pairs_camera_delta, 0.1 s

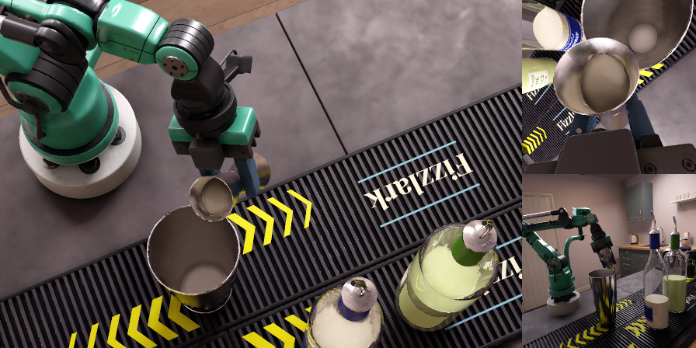R -28 8 875, 20 64 74, -95 -7 32, 28. Camera 1026, -1 -34 -94

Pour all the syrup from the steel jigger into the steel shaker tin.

position x=+1 y=-2 z=-4 rotation rx=+7.7 ry=+5.1 rz=-1.4 grip=-28
